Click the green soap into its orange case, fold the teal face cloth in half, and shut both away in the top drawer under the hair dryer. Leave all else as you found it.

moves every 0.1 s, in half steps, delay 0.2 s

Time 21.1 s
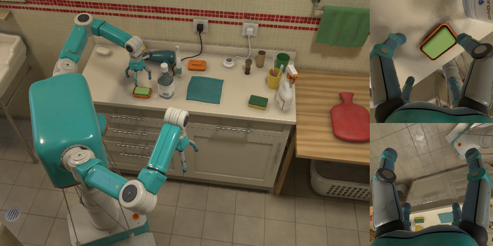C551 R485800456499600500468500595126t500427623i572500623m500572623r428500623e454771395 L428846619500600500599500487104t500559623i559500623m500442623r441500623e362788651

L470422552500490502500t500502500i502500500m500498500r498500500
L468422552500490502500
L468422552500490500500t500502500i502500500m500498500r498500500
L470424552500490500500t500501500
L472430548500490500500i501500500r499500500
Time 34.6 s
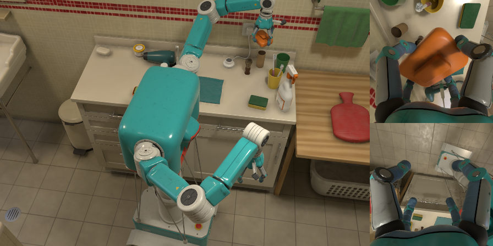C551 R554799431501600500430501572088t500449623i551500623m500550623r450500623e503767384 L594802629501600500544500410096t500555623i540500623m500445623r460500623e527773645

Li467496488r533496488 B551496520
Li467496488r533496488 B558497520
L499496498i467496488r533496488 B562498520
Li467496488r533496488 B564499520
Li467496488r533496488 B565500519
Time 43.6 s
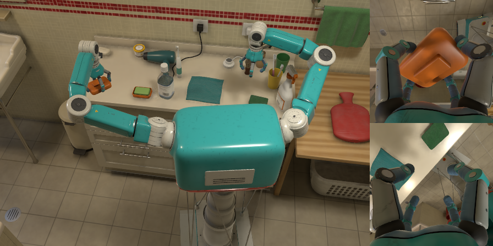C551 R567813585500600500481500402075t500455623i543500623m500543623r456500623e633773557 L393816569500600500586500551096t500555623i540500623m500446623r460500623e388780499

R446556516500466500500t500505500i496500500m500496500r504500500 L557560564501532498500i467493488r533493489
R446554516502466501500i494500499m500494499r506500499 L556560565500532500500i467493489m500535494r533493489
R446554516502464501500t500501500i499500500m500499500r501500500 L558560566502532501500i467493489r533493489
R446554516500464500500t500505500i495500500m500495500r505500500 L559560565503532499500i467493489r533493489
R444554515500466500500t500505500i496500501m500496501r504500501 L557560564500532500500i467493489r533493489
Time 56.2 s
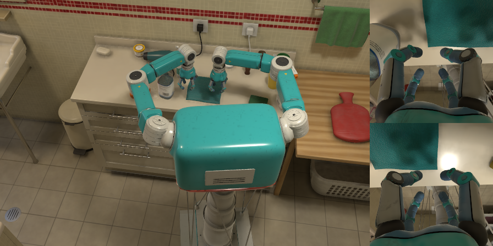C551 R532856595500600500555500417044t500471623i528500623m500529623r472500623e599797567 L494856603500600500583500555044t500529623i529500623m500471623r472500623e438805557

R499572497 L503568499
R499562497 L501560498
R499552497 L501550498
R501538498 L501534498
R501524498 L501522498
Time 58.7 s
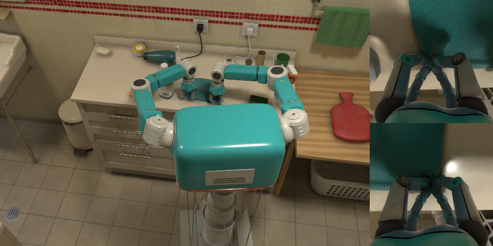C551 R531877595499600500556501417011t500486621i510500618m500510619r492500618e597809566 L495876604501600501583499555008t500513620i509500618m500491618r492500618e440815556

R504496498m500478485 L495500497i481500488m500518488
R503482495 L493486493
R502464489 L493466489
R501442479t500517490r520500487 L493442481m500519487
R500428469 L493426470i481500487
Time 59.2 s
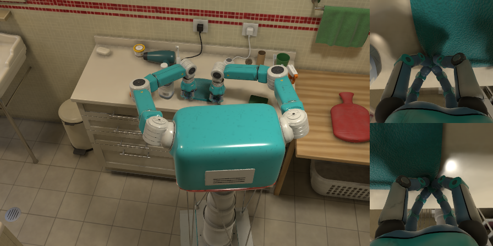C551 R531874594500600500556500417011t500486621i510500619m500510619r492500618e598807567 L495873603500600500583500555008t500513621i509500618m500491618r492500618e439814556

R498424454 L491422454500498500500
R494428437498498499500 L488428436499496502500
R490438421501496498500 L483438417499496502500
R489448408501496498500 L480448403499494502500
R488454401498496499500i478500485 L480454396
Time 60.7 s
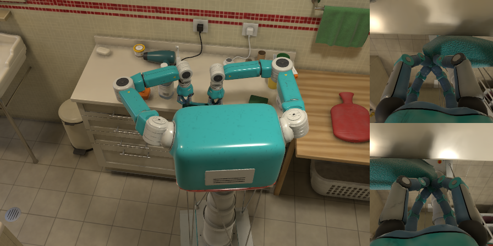C551 R528858575500600500561500421010t500487621i510500619m500510620r492500618e601798567 L491857581500600499579500561008t500513621i509500618m500491618r492500618e425806551

R518496596 L512496595
R518496596 L512496595
R518496589 L511496589
R515496571 L508496571
R511496547 L503496549
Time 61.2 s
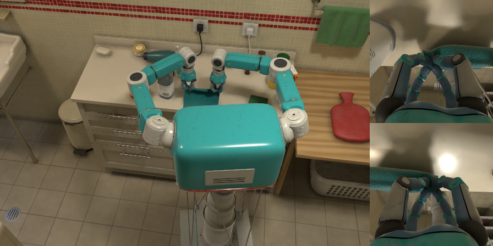C551 R533858603500600499561499421010t500487621i510500619m500510620r492500618e597798567 L496857609500600499579500561008t500513621i509500618m500492618r492500618e442805558

R507494523 L500496523
hold
Rm500478484
L496496500
R503498499 L496498500
R501510491 L494508494
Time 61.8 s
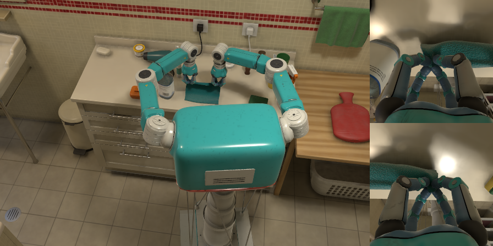C551 R534858607500600500561500421010t500487621i510500619m500510620r492500618e594798567 L496857614500600499579500561008t500513621i509500618m500492618r492500618e448804560

R499524483 L492522486
R495536474500502500500 L489534479
R493542465 L486542473500502500500
R492542460500504500500 L486542465500504500500
R491538457500506500500 L484538464502506501500
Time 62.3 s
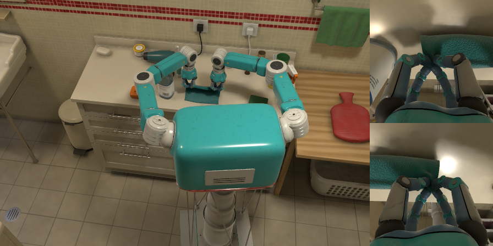C551 R532866602500600500560500420010t500487621i510500619m500510620r492500618e595802567 L495864610500600500580500560008t500513621i509500618m500492618r492500618e444808558

R492530460500506500500 L485530467
R494522468501506498500i479500486 L488522474500504500500
R498510480t500510494i487500492m500486491r512500493 L492510486t500490494i489500493m500510493r511500493
Rt500496500i504500501m500504500r494500502 Lt500504500i506500501m500494501r494500501
Rt500486502i517500504m500517503r481500505 Lt500515502i518500504m500482504r481500504
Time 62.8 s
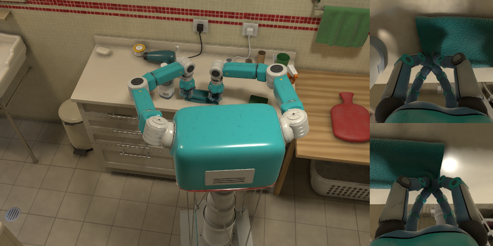C551 R530873594500600500557500418011t500486621i510500619m500510620r492500618e596807567 L493872603501600500582499557008t500513621i509500618m500491618r492500618e437813556

Rt500485502i519500504m500519503r479500505 Lt500516503i520500505m500480505r479500505
Rt500488502i517500503m500517503r483500503 Lt500513502
Rt500496501i508500501m500507501r492500501 L499496497t500505501i507500502m500492502r493500502
Ri502500500r498500500 Lt500501500i502500500m500498500r498500500
Rt500501500 Lt500499500
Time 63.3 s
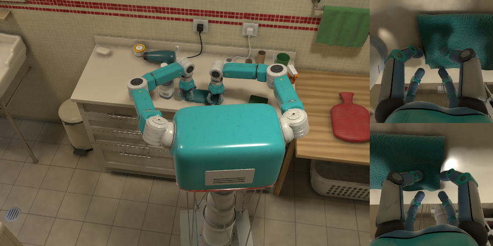C551 R530873594500600500557500418046t500470624i529500623m500529623r471500623e596806567 L492872603500600500582500557045t500530623i529500623m500472623r471500624e437813556

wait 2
R500480500 L500480500
R501460498t500499500 L499462497
R506434494 L498438487502498501500
R512418491500504500500t500497500i503500500m500503500r497500500 L495430474503494499500
R527422486500506500500 L486454442506484499500
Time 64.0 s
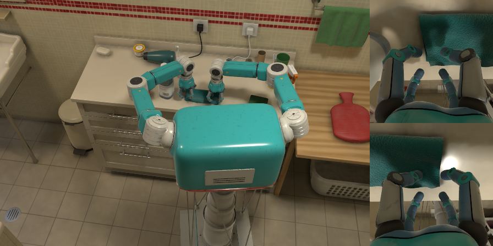C551 R530868594500600500557500418045t500471624i529500623m500529623r471500623e598802567 L492867602500600500582500557044t500529624i529500623m500472623r471500623e436809556

R539440482500508500500t500497500i503500500m500503500r497500500 L480488410508476498500m500499500
R543452480500510500500t500496500i504500500m500504500r496500500 L475510395509472496500
R546456479500512500500 L473516396509470496500
R546458479500512500500t500495500i506500500m500506500r494500500 L464522402512466496500
R546460479498510499500t500497500i503500500m500503500r497500500 L452526414514460492500t500501500i501500500r499500500
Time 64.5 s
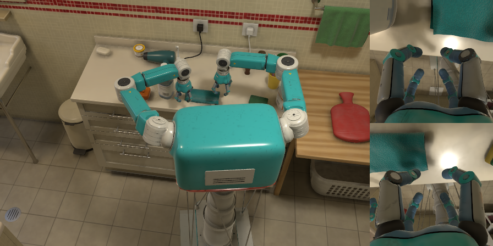C551 R539851590500600501550500414054t500466624i533500623m500533623r467500623e610793567 L487861583502600508570493571045t500529624i529500623m500471623r471500623e419808547

R546462479498510499500t500494500i506500500m500506500r494500500 L437528435515456491500
R546460479500510500500t500497500i503500500m500503500r497500500 L427528459515456491500
R545460481500510500500t500494500i507500500m500507500r494500500 L421530484515456488500
R545462481500510500500t500497500i504500500m500504500r497500500 L416530499516456486500i501500500m500499500r499500500
R545460481500510500500t500494500i507500500m500507500r493500500 L410530512517456484500
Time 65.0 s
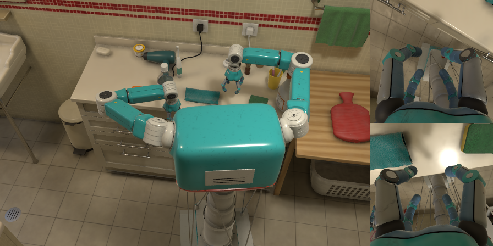C551 R552840585500600501541501409066t500460624i539500623m500539623r461500623e623787564 L471869566504597523537477590046t500530624i530500623m500471623r470500623e399811527

R546460479498510499500t500497500i504500500m500504500r496500500 L410530520515456483500
R546460479498512499500t500494500i506500500m500506500r493500500 L408530523516458482500
R545460481500512500500r496500500 L408530523517458480500t500501500m500499500
R546460479500510500500t500494500i506500500m500506500r493500500 L408530523515458479500
R546460479500510500500r496500500 L408530523515460479500
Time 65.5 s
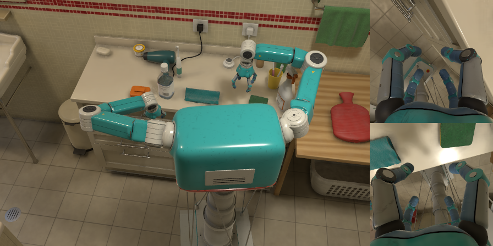C551 R564830580500600500532500405081t500453624i547500624m500547623r453500624e635781558 L446878571506592539493461592047t500530624i531500623m500470623r469500623e388808505

R545462481500510500500t500494500i506500500m500506500r494500500 L408530523515460476500
R545462481498510499500 L411532522515462476500i501500500m500499500r499500500e492496467
R546460479498510499500t500494500i507500500m500506500r493500500 L420536526514466478500e497510482
R546460479500510500500t500497500i503500500m500503500r497500500 L435542533511472479500e501528494
R545460481500510500500t500495499i506500499m500506499r494500499 L459546536507480485500e506542509
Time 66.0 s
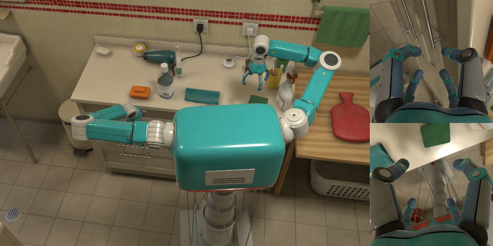C551 R577820575500600500522500403096t500445624i554500624m500554624r446500624e646776550 L422887578508584554452456576049t500531624i531500623m500469623r469500623e385807495

R545462481500510500500t500498499i503500499m500503499r497500499 L481550535504490493500e512552522
R545462481500512500500t500494500i507500500m500507500r493500500 L497548536e515550528
R546462479498512499500t500498500i502500500m500503500r498500500 L503542533e517546529
R546460479498510499500t500494500i506500500m500507500r493500500 L506534528e516538527
R545460481500510500500t500498500i502500500m500502500r498500500 L505528519t500495500i496500500m500504500r505500500e513528520
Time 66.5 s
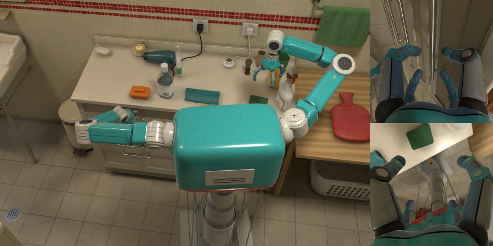C551 R591809569500600500511500401112t500438623i563500623m500562623r437500623e655772540 L414901589510580559439458567049t500531624i531500623m500468623r468500623e388820500

R546460479500510500500t500493500i507500500m500507500r493500500 L503514511t500494500i495500500m500505500r506500500
R543462480500510500500t500498500i503500500m500502500r498500500 Lt500494500i495500500m500505500
R537466483500508500500t500494500i506500500m500505500r495500500 Lt500494500i495500500m500505500r506500500
R529474487500506500500 Lt500494500i495500500m500505500r506500500
R517484492t500497500m500503500r497500500 Lt500494500i495500500m500505500r506500500
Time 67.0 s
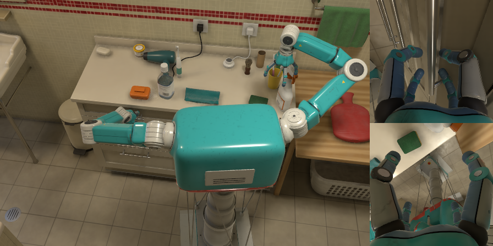C551 R601800565500600500503500400123t500432623i568500623m500568623r432500623e662769530 L415905592509580559439458567039t500525624i527500623m500473623r474500623e390823503

Lt500494500i495500500m500505500r506500500
Lt500494500i495500500m500505500r506500500
Lt500494500i495500500m500505500r506500500
R501498498500502500500 Lt500494500i495500500m500505500r506500500
Lt500494500i495500500m500505500r506500500
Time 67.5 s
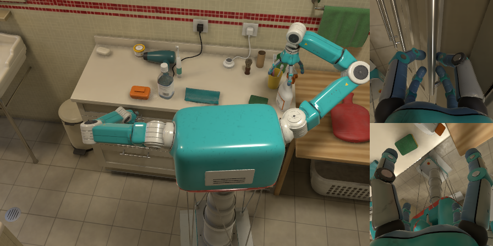C551 R604797563500600500501500400126t500428623i572500623m500572623r428500623e663768528 L415905592509580559439458567022t500515624i520500623m500480623r482500624e390823503

Lt500494500i495500500m500505500r506500500
L500498500t500494499i494500500m500506500r507500499
Lt500499499i494500500m500506500r507500499
L498498487497498501500t500501499i494500499m500506499r506500499
L496498472496498500500i494500499m500506499r506500499
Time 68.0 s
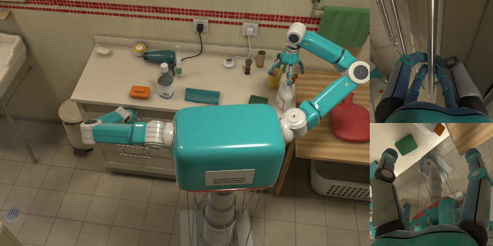C551 R604797563500600500500500400126t500428623i572500623m500572623r428500623e663768528 L415905593509580559439458567007t500508624i512500624m500488624r491500624e390823503

L490498447492500502500i494500500m500506500r501500499
L486498423486500503500i495500500
R499496494 L485498411485500502500t500496498m500504499r506500497
L487498412485500502500t500489495i489500493m500511493r516500492
L488498417485500502500t500482489i478500483m500522483r526500483e487458468
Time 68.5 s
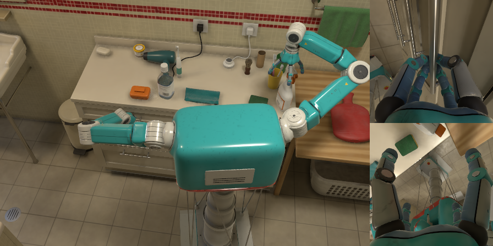C551 R604797564500600500500500400126t500428623i572500623m500572623r428500623e663768528 L413905581508585553439462570006t500512624i507500624m500492625r491500624e387818496

L487498419485500502500t500477484i470500474m500530474r533500473e490456475
L488496417485500502500i472500475
L489496415485500502500t500481486i472500476m500528476r530500475
L489494415485500502500t500480486
L488494417485500502500t500502501i500500501m500500501r501500500
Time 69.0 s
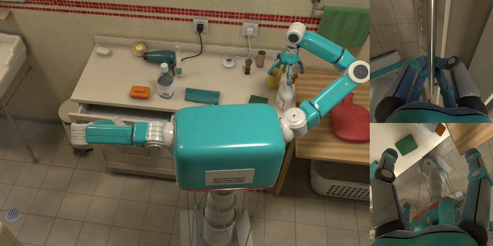C551 R604797564500600500500500400126t500428623i572500623m500572623r428500623e663768528 L410906560506591540440471575000t500507622i505500622m500494622r496500622e384807488

L490494418485500502500t500494497i488500493m500512493r512500493
L490494418485500502500t500486490i477500483m500523483r523500482
L491496431487500502500t500479485i470500474m500531474r531500473
L494494449490500501500t500483489i476500480m500525480r524500480
L497494475t500494498i491500494m500510494r509500494
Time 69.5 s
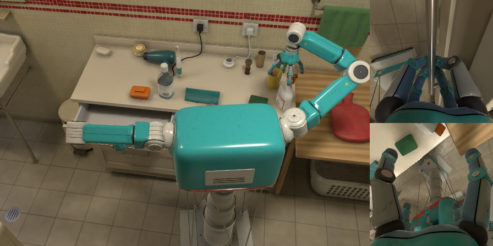C551 R604797564500600500500500400126t500428623i572500623m500572623r428500623e663768528 L407906539504596527441480578000t500507622i505500623m500494623r495500623e384798483

Lt500505502i505500501m500496501r494500501
Lt500513501i513500501m500488501r486500501
Lt500518500i520500500m500481500r479500500
Lt500515500i518500500m500482500
Lt500509500m500488500r488500500
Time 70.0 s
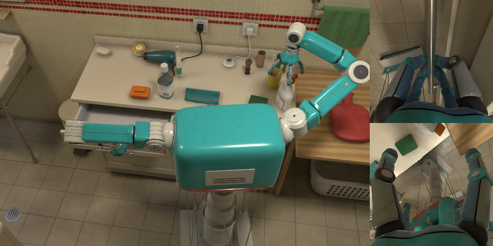C551 R604797563500600500500500400126t500428623i572500623m500572623r428500623e663768528 L406906534504597524441483579014t500515623i512500623m500488623r488500623e384796482

hold
hold
hold
hold
hold
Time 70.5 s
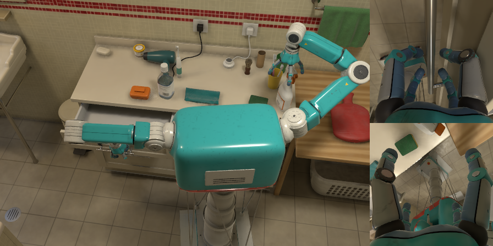C551 R604797563500600500500500400126t500428623i572500623m500572623r428500623e663768528 L406906534504597524441483579041t500527623i527500623m500473623r473500623e384796482

hold
hold
hold
hold
L500484496
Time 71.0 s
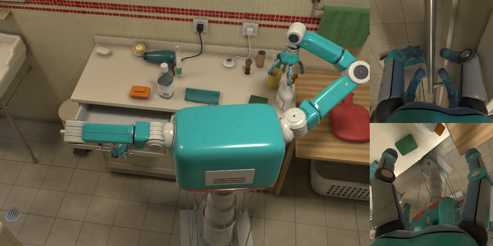C551 R604797563500600500500500400126t500428623i572500623m500572623r428500623e663768528 L406906534504597524441483579042t500528623i528500623m500473623r473500623e384796482

L501464491
L497440486
L496424483500498500500t500502500i502500500m500498500r498500500
L501416494498496499500
L508420510497492498500t500504500i504500500m500496500r496500500
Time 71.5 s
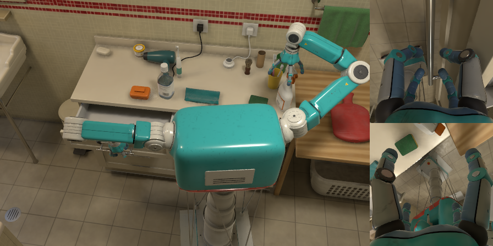C551 R604797563500600500500500400126t500428623i572500623m500572623r428500623e663768528 L405894531503597524440482578042t500528623i528500623m500472623r472500623e386783480

L510438530497490498500m500496500r496500500
L511458542495488497500t500504500i504500500m500496500r496500500
L513470551495486497500t500504500i504500500m500496500r496500500
L515476552495486497500t500504500i504500500m500496500r496500500
L515476552495486497500t500504500i505500500m500495500r495500500
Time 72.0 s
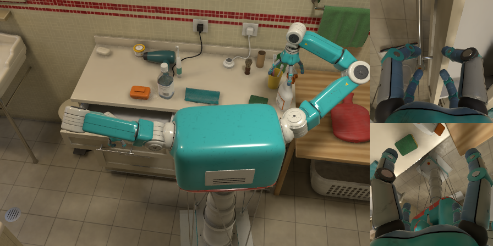C551 R604797563500600500500500400126t500428623i572500623m500572623r428500623e663768528 L408879540503598521432487572053t500533623i533500623m500467623r467500623e388776481

L515476552497486498500t500503500
L515478552496486500500t500505500i505500500m500495500r495500500
L515478552496488500500
L515476552496488500500t500505500i506500500m500494500r494500500
L515476552495486497500i504500500m500496500r496500500e499536539
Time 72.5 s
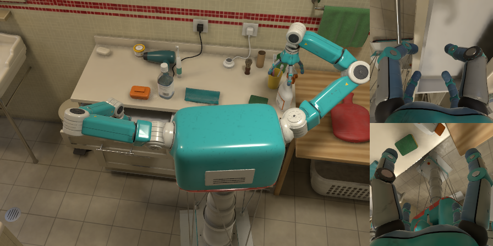C551 R604797563500600500500500400126t500428623i572500623m500572623r428500623e663768528 L412874552503598517424491564064t500539623i538500623m500462623r462500623e385787486

L515478552495486497500t500505500i506500500m500494500r494500500
L513478551496486500500i504500500m500496500r496500500
L513476551496486500500t500506500i506500500m500494500r494500500
L515476552496486500500t500504500i504500500m500496500r496500500
L515476552496486500500t500505500i506500500m500494500r494500500
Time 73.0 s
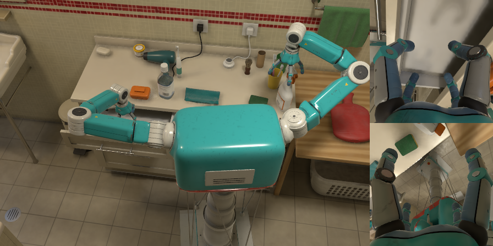C551 R604797564500600500500500400126t500428623i572500623m500572623r428500623e663768528 L416868567502599513416495554077t500545623i545500623m500455623r455500623e386796498

L515478552496486500500i504500500r496500500
L515478552497486501500t500506500i506500500m500494500r494500500
L515476552497486501500t500504500i504500500m500497500r496500500
L513476551496486500500t500506500i506500500m500494500r494500500
L513476551496486500500t500503500i503500500m500497500r497500500
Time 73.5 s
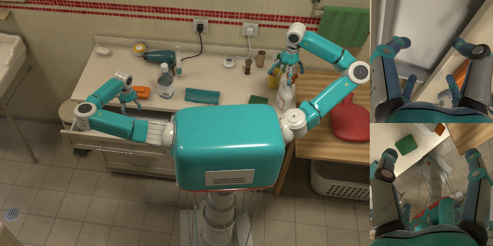C551 R604797564500600500500500400126t500428623i572500623m500572623r428500623e663768528 L421862582501600509409498541093t500553623i553500623m500447624r447500623e390804512

L515478552496486500500t500505500i506500500m500494500r495500500
L515478552497486501500t500502500i503500500m500497500r497500500
L515476552496486502500t500506500i506500500m500494500r494500500
L516474550494486501500t500503500i503500500m500497500r497500500
L516476550496486500500t500506500i506500500m500494500r494500500
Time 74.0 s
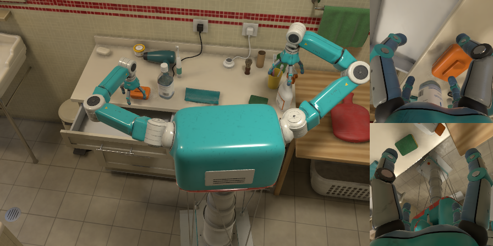C551 R604797564500600500500500400126t500428623i572500623m500572623r428500623e663768528 L424856597501600504404499529105t500559623i559500623m500441624r441500624e398806527

L513480551497486501500t500503500i503500500m500497500r497500500
L511494547497488501500t500505500i506500500m500494500r494500500
L512510541497490501500
L507524523499492502500
L503528507t500501500
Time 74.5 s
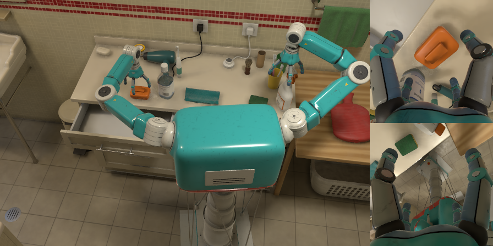C551 R604797564500600500500500400126t500428623i572500623m500572623r428500623e663768528 L428854610501600500401501517120t500567623i567500623m500433624r433500624e409806540

L499520497
hold
hold
hold
L499512497
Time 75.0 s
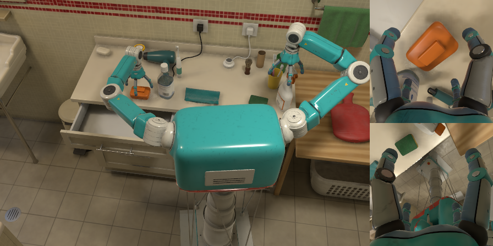C551 R604797564500600500500500400126t500428623i572500623m500572623r428500623e663768528 L429859611500600500401500516122t500568623i568500623m500432624r432500623e410808541

L499528497
L501544498
L501548498
L502540497
L501528498
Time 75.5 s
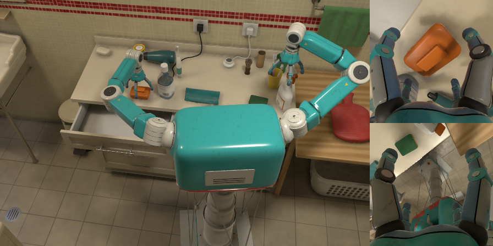C551 R604797564500600500500500400126t500428623i572500623m500572623r428500623e663768528 L428866611500600500401500516122t500568623i568500623m500432624r432500623e411812540

L501514498
hold
hold
Lt500495500i497500500m500503500r503500500
Lt500488500i489500500m500511500r511500500
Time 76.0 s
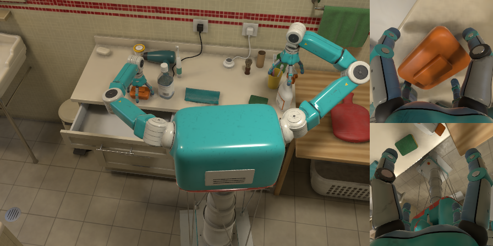C551 R604797564500600500500500400126t500428623i572500623m500572623r428500623e663768528 L429872611500600500401500516122t500568623i568500623m500432624r432500624e411814540

Lt500489500i489500500r511500500
Lt500492499i490500499m500510499r510500499
Lt500503500i489500499m500505499r510500499
Lt500508500i489500500m500497500r511500500
Li488500500r512500500
Li487500500r512500500
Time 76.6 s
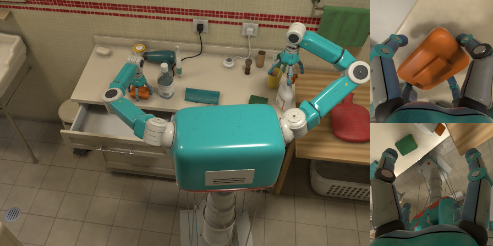C551 R604797564500600500500500400126t500428623i572500623m500572623r428500623e663768528 L429872611500600500401500516104t500560623i552500623m500443623r448500623e411814540

Li488500500r512500500
Lt500497500i495500500m500501500r505500500
Lt500483501i488500498m500516501r512500498
Lt500474500i475500493m500530500r525500493
Lt500471498i466500488m500538496r535500488
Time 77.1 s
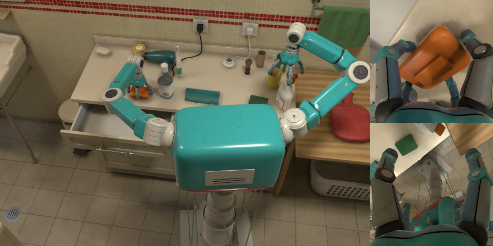C551 R604797564500600500500500400126t500428623i572500623m500572623r428500623e663768528 L429872611500600500401500516111t500563623i542500623m500439623r458500623e411814540

Li466500488r535500488
Lr534500488
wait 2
L500480500
L498460499
L496436495
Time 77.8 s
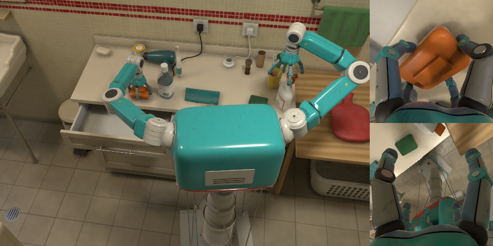C551 R604797564500600500500500400126t500428623i572500623m500572623r428500623e663768528 L429870611500600500401500516100t500557623i540500623m500444624r460500623e411814540

L489424488
L462442470
L436472451
L420500439
L417516437
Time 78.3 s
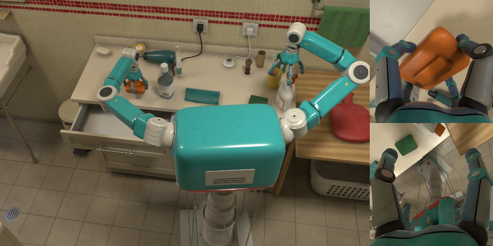C551 R604797564500600500500500400126t500428623i572500623m500572623r428500623e663768528 L421857605500600500401500516100t500557623i540500623m500444624r460500623e404807534

L418522435
L416520434
L416522434
L420526436
L425538442i466499488r534499488
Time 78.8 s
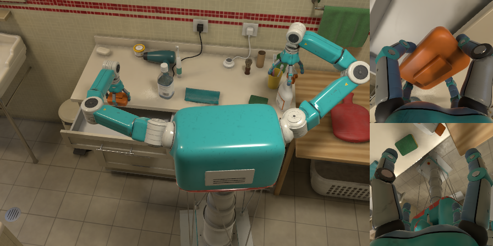C551 R604797564500600500500500400126t500428623i572500623m500572623r428500623e663768528 L396865586500600500401500516100t500557623i540500623m500444624r460500623e391805515

L436556451i466499488m500535496r534499488
L459576467i466499488r534499488
L480588483i466498488r534498488
L493594493i466498488r534498488
L499592497i466498488r534498488
